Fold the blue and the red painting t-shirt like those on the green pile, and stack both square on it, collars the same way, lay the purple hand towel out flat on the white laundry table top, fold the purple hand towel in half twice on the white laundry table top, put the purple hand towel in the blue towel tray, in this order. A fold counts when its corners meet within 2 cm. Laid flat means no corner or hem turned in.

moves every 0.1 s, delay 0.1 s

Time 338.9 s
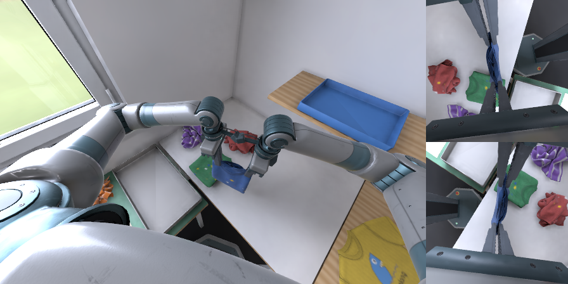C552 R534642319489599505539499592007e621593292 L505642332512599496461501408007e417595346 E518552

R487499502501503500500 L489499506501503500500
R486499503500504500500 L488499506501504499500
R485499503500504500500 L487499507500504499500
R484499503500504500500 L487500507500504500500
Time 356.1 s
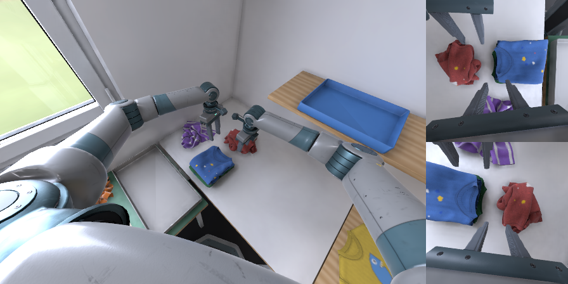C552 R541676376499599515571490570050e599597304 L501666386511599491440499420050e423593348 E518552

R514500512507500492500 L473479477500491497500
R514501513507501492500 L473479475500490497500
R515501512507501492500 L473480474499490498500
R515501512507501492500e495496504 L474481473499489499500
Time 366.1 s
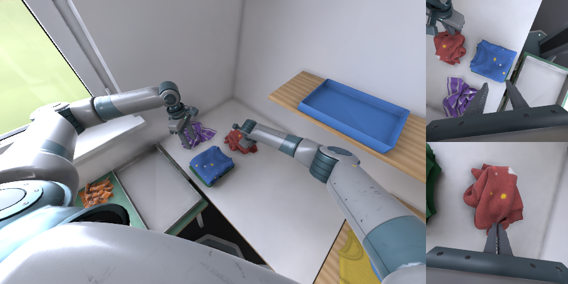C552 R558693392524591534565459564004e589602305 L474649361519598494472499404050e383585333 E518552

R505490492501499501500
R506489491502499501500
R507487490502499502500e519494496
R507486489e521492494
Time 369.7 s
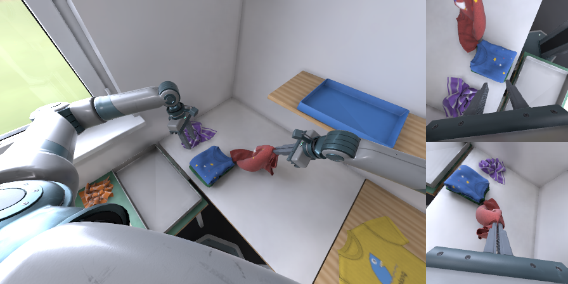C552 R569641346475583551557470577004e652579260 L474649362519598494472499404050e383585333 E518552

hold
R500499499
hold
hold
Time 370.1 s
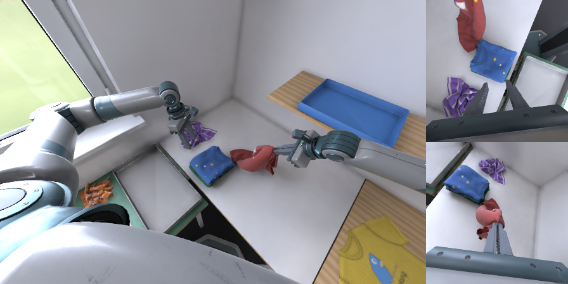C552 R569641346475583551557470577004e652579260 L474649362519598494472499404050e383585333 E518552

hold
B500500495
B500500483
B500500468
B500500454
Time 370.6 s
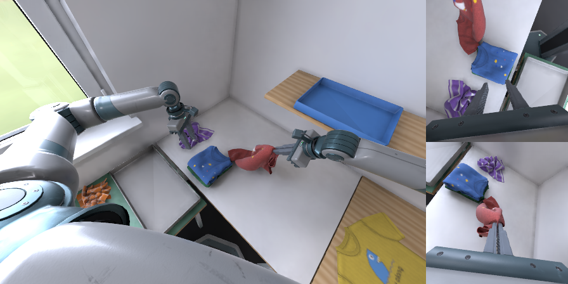C552 R569641346476583550557470577004e652579262 L474649362519598494472499404050e382585331 E518552

B500500442
B500500434
B500500429
B500500427
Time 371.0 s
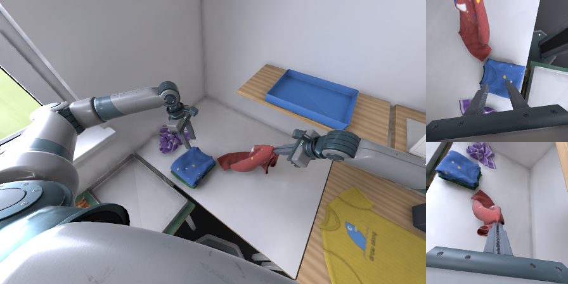C552 R569641346475583550557470577004e651579264 L474649362519598493472499404050e379585330 E518552

B500500429
B500500435
B500500445
B500500457
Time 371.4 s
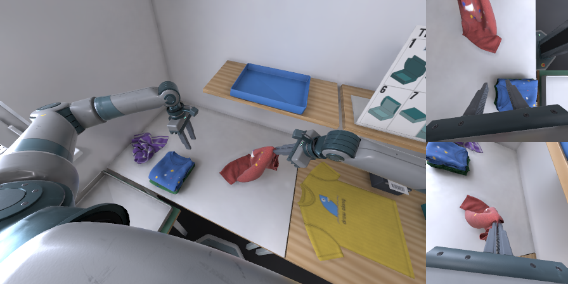C552 R569641346475583551557470577004e651579263 L474649362518598493472499404050e380585331 E518552

B500500472
B500500487
hold
hold
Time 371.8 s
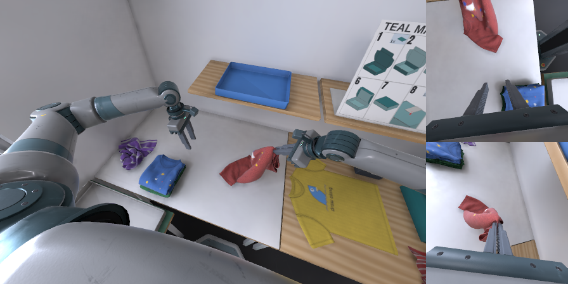C552 R569641346475583551557470577004e652579260 L473649362518598494472499404050e382585333 E518552

R499499500500501500500
R500499499
hold
hold
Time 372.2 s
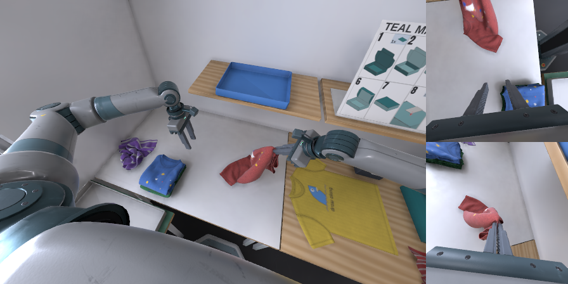C552 R569641346476583551557470576004e652579260 L474649362519598494472499404050e383585333 E518552

hold
hold
hold
hold
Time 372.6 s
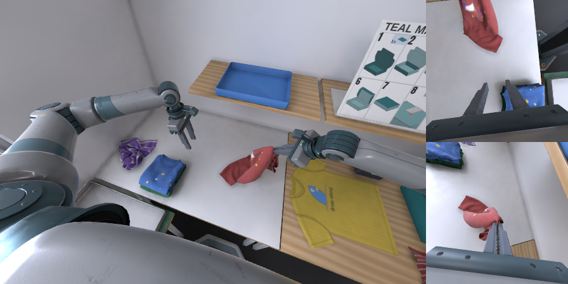C552 R569641346476583551557470576004e652579260 L474649362519598494472499404050e383585333 E518552

R497496498500499501500
R493492497499498502500
R490488496499498503500
R488486495499497504500
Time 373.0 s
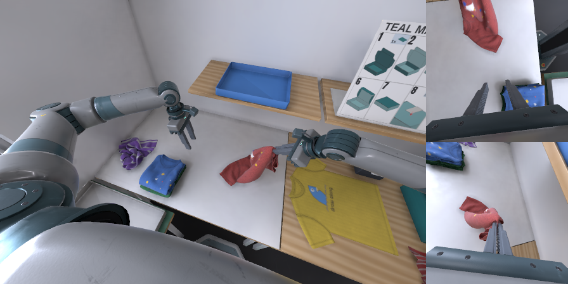C552 R568640346474583550557471577004e652579260 L474649362519598494472499404050e382585333 E518552

R486485494498496505500
R485483493498496506500
R482479492498495507500
R480476491498494507500
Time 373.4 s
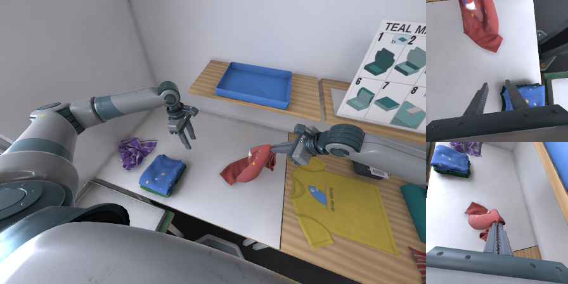C552 R563635344468582547555476580004e653577261 L474649362519598494472499404050e383585333 E518552

R478472490497493508500
R476469489496493510500
R474465487496492511500
R474462486496491511500
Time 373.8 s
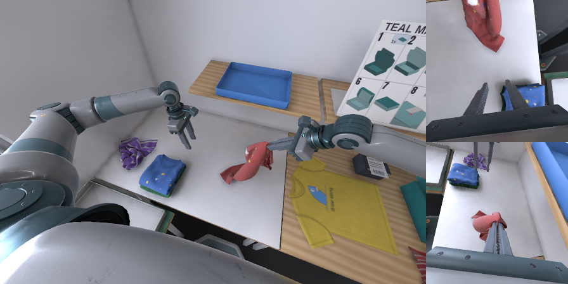C552 R556626341457580541551484585004e653573262 L474649362519598494472499404050e383585333 E518552

R474459485497491511500
R475457485498492510500
R477456485500493508500e499484506
R478455485502494505500e500481507
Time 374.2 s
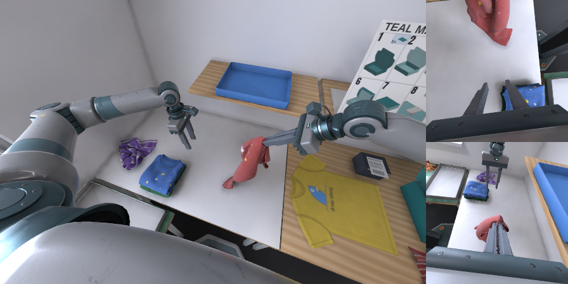C552 R547613337444575534544492590004e653569263 L474649362519598494472499404050e382585333 E518552

R480455486504494504500
R481456486504495503500
R483459487504495503500
R484461487503495503500
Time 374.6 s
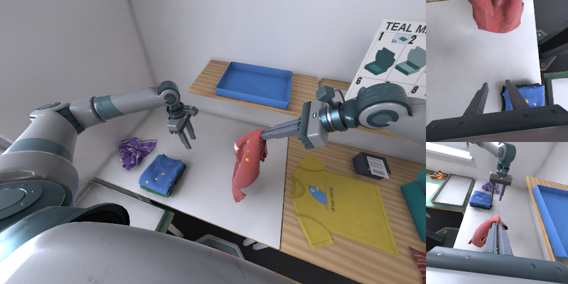C552 R541597333439572533538491592004e653562265 L474648362519598494472499404050e383585333 E518552

R487464488503495503500
R488467489503496503500
R491471490503497502500
R492474491502497502500
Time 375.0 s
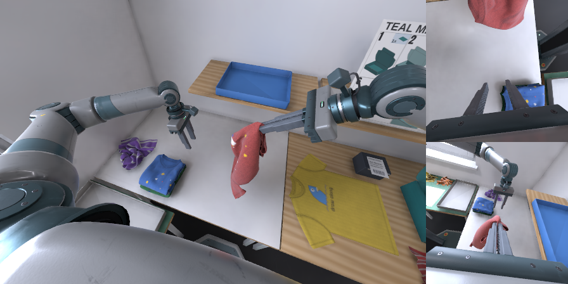C552 R536586329435569533534488593004e653558267 L474648362519598494472499404050e383585333 E518552

R494478492502497501500
R495481493
R495483493501498501500
R496485494501498502500
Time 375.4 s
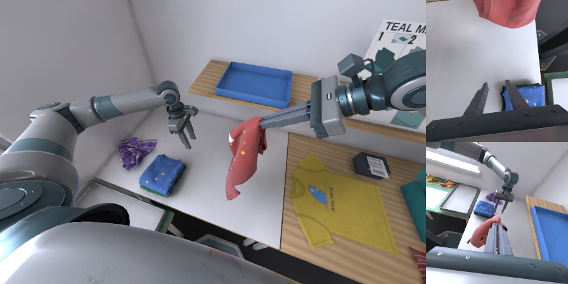C552 R534579327433567532532487594004e653554268 L474648362519598494472499404050e383585333 E518552

hold
R499495497
hold
hold
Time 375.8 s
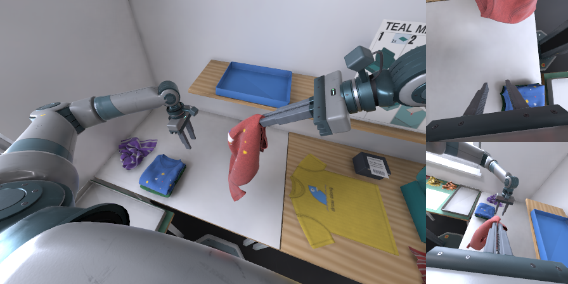C552 R533576326432566531531487594004e653553268 L474648362519598494472499404050e383585333 E518552

hold
hold
hold
hold
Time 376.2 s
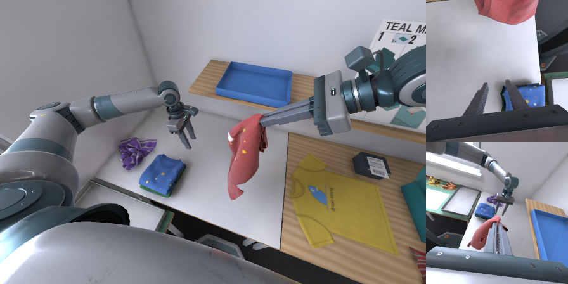C552 R533576326432566531531487594004e653553268 L474648362519598494472499404050e383585333 E518552

hold
hold
hold
hold
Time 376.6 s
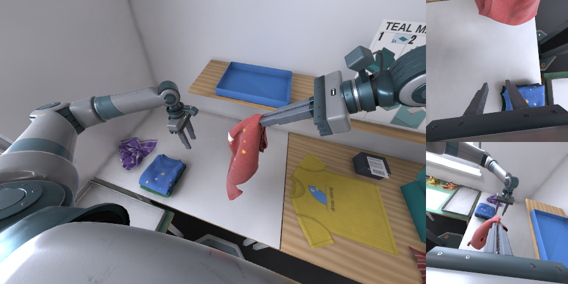C552 R533576326432566532531487594004e653553268 L474648362519598494472499404050e383585333 E518552

hold
hold
hold
hold
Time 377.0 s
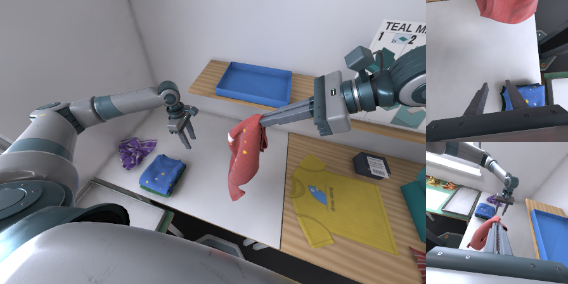C552 R533576326432566532531487594004e653553268 L474648362519598494472499404050e383585333 E518552

hold
R500499499499502500500 L500498498500500499500
R500500500498503500500 L500497497500499498500
R501500500497505500500 L500496496
R501501500496505500500 L501496495500499497500
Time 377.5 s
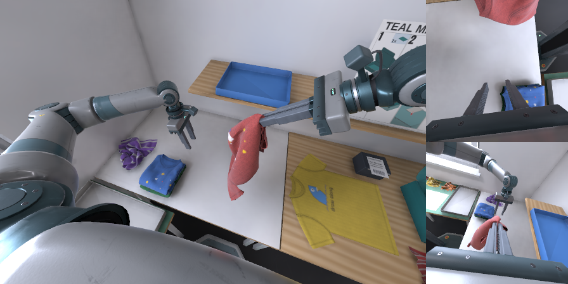C552 R533576326433566532533488594004e652553268 L474648361520598494473499404050e382584333 E518552

R501501499495505500500 L501496495500499497500
R501501500495505500500 L501496495500499497500
R501501500495506500500e498493504 L501496495500499497500
R501501500494507500500 L501496494499499496500
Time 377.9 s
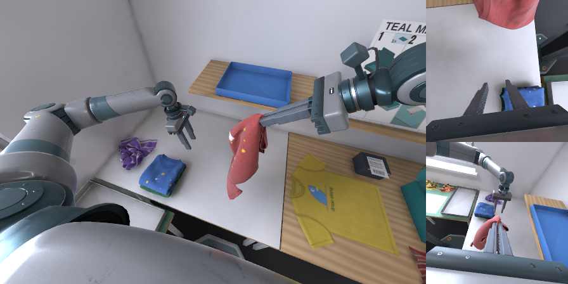C552 R534576327435568533538493592004e652552269 L474647360523597494474500403050e380584331 E518552

R501501500494507500500 L501495494499498496500
R501502500493507500500 L501495493499498496500
R501502500493508500500 L502494494500498496500
R502502500492509500500 L502494493500498495500
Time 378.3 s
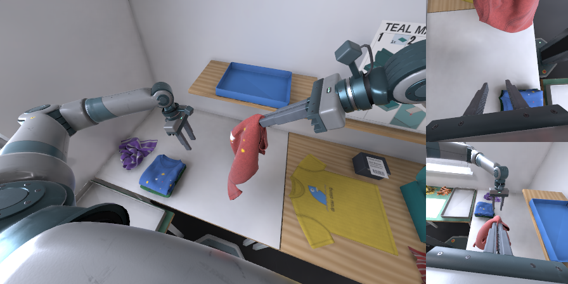C552 R534578327437571533546500589004e651550270 L474646358527596493476500403050e378584330 E518552

R502502500492510500500 L502494493500498494500
R502502501491510500500 L502493492499498494500
R502502501490511500500 L503493491499498494500
R502503501490512500500 L503492491499498494500
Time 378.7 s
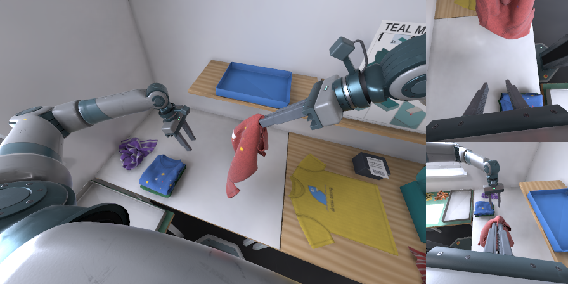C552 R535579328441574532556508583004e650548272 L475644356534594494478501402050e375583327 E518552

R502503501489513500500 L503492491500497493500
R502503501489513500500 L503492490500497493500
R503503500488514500500 L504491489499497492500
R503504500487515500500 L504491489499497492500
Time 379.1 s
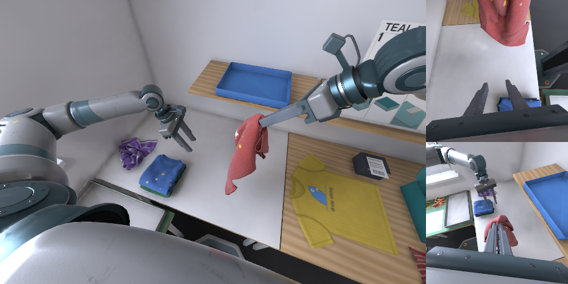C552 R535580329446578531567518572004e648546275 L476642354541591495482503402050e371582324 E518552

R503504500487516500500 L505491489499497491500
R503503501486516500500 L505491489499496491500
R503503501486516500500 L505490488499496491500
R503504501485517500500 L505490487499496491500
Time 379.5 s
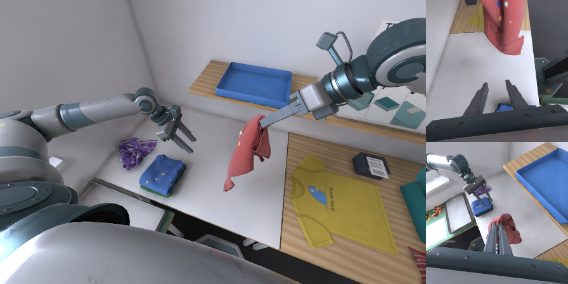C552 R536582329451583528579528555004e646543278 L478639350550587495486503401050e367581319 E518552

R503504500485518500500 L506490488499496490500
R503503500485518500500e492489509 L506490487499497490500
R503503500486519500500 L507490488499496490500
R503503501487521501500 L507490487499496490500
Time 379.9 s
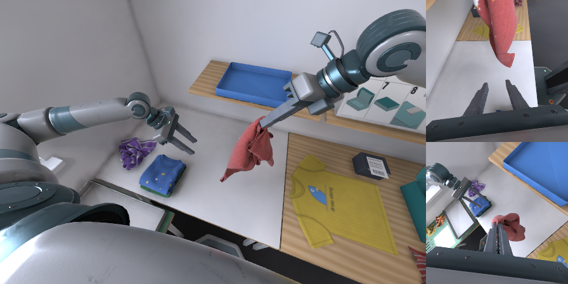C552 R537583330456587522588536532004e643540281 L479636347559580497491503401050e362579315 E518552

R503502502488522501500 L507490487499496489500
R503503501489523501500 L507490487500496489500
R503503502490523501500 L507490487500495490500
R503502502491523501500 L508490488500495490500
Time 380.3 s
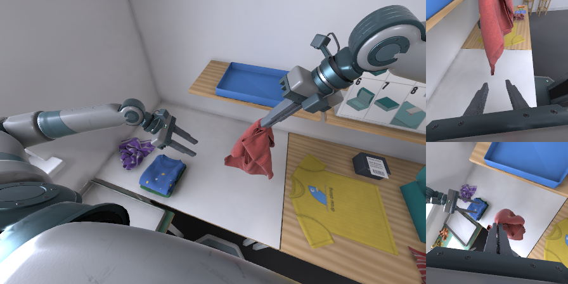C552 R538585331461590520592539504004e641537283 L482633343569573500496503400050e358577310 E518552

R503502502491522501500 L509490488500495490500
R504502501491522501500 L509490488501495490500
R503502501491522501500 L509491488501495490500
R503502500491522501500 L509491488500495491500
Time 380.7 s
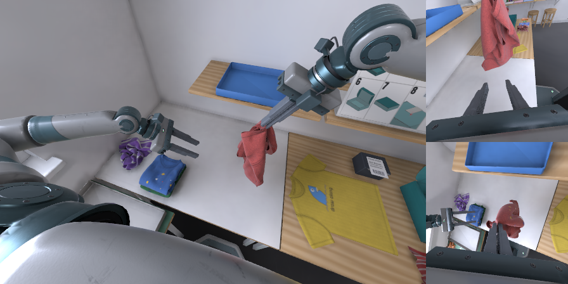C552 R539586332465592520589539476004e640535285 L484630339576565504502504400050e355576306 E518552

R503502500491521501500 L509491488500496491500
R503502500491521501500e496492503 L509491489500496491500
R503501501492520501500 L509492489501496491500
R503501500492519501500 L509492489501496492500
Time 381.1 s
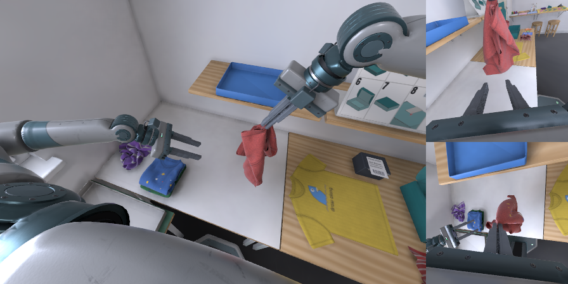C552 R540587333469593518579536450004e638533286 L487628336582556509508503400050e353575303 E518552

R503501500493518501500 L509493489500496492500
R503501500493517500500 L509493490500496493500
R502501500493516500500 L509493490500496493500
R502501500493516500500 L509493490500497493500
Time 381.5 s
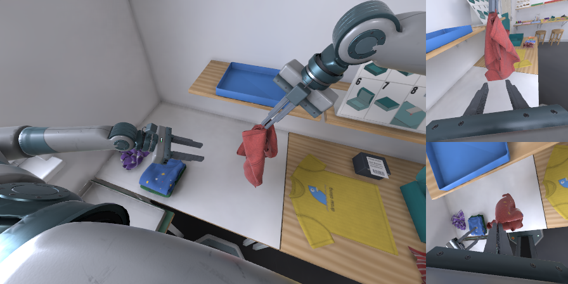C552 R540587333472595516567531432004e637531287 L490626333586549513513503401050e352575300 E518552

R502501499494515501500 L508494491500497493500
R502500499495514501500 L508495491500497494500
R502500499495512501500 L507495492501497495500
R502500499495512501500 L506495492501497495500
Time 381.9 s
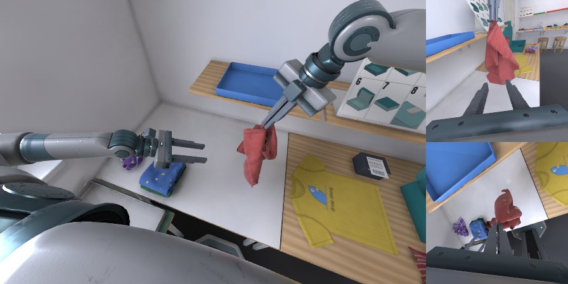C552 R541588334474595514554526420004e635529288 L492624331589542516517502401050e352578298 E518552

R502500499495511501500 L506495493500497495500
R501500499496510500500 L506495494500498495500
R501500499496509500500 L506496494500498496500
R501500499496509500500 L505497495501498497500
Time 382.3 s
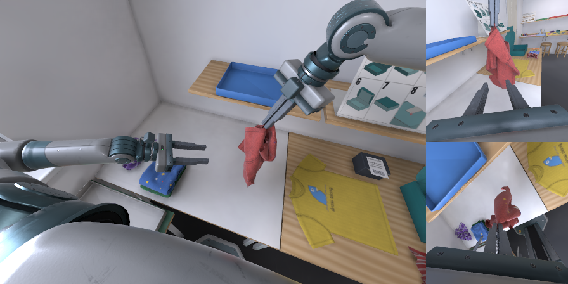C552 R541588334475596512543522412004e635529289 L494623329591537519520501402050e352583295 E518552

R502500499497508500500 L505497494500498497500
R502499499497508500500 L504497495500498497500
R502499499497507501500 L504497495500498497500
R501499499497507501500 L504498496500499497500
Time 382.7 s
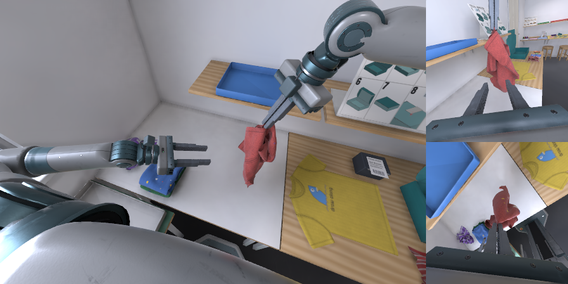C552 R541588334476596510534518408004e634528290 L496622328592534521522500402050e352587293 E518552

R501500498498506501500 L504498496500499497500
R501500498498506500500 L504498497501499497500
hold
hold
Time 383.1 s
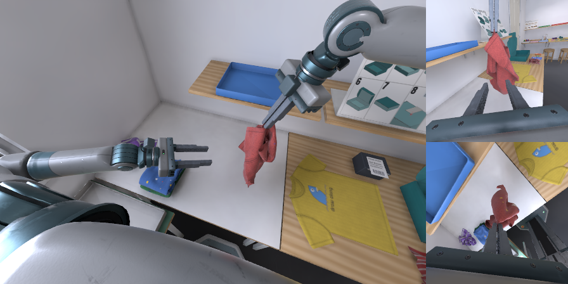C552 R541588334476597509528516405004e634528290 L497621327593530522523500403050e353590291 E518552

hold
hold
hold
hold
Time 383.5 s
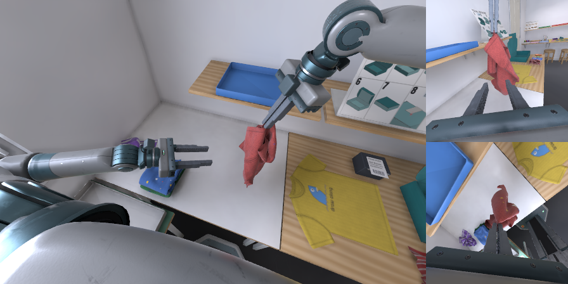C552 R541588334476597509527515405004e633528290 L497621327593530523524500403050e353591290 E518552

R502499498
hold
hold
hold
hold
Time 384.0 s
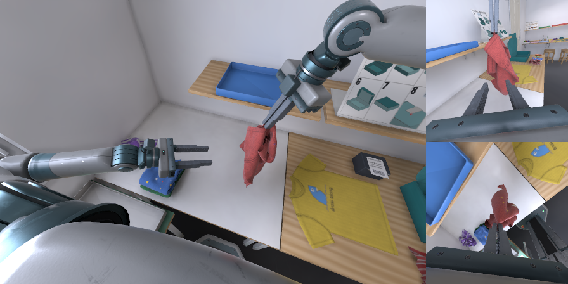C552 R542588334476597509527515405004e634528290 L497621327593530523524500403050e353591290 E518552

hold
hold
hold
hold
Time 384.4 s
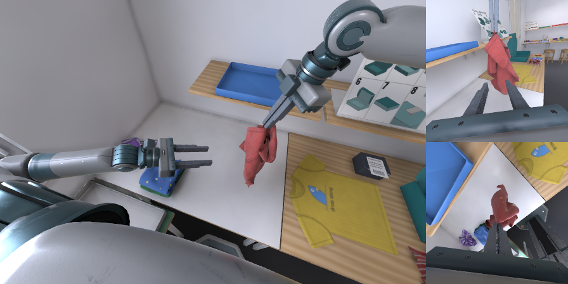C552 R542588334476597509527515405004e634528290 L497621327593530523524500403050e353591290 E518552

hold
hold
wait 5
L504498499500502501494
L508498501500504503500
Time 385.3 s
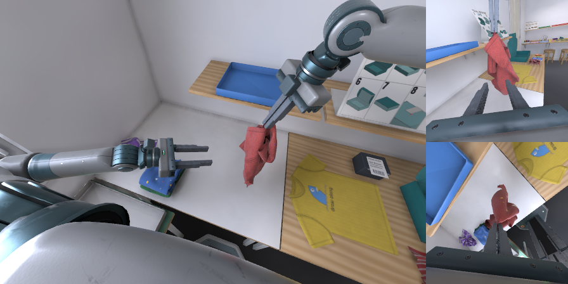C552 R542588334476597509527515405004e634528290 L497621327593530523524500403050e353591290 E518552

L512498505500507504500
L515498508500509505500e514490536
L518498511501511506500e518491540
L521498512501513507500e523497541
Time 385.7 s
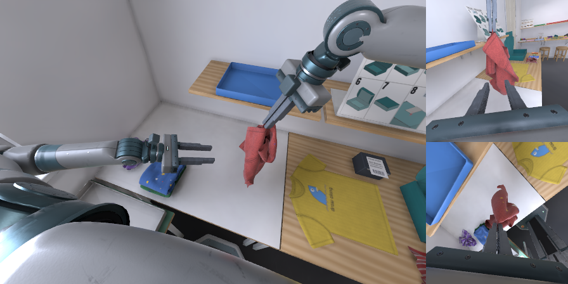C552 R542588334476597509527515405004e634528290 L500621329593533517517501402044e356589298 E518552

L525498514501515509500e530501545
L528497516501517510500
L529496516501519510500
L529496516501519510500
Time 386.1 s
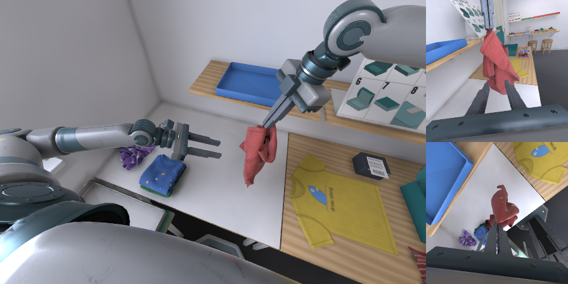C552 R542588334476597509527515405004e634528290 L508621334591542502501503400044e364589312 E518552

L525496514501517508500
L521496512501514507500
L516497509501510506500
L512498506501508505500
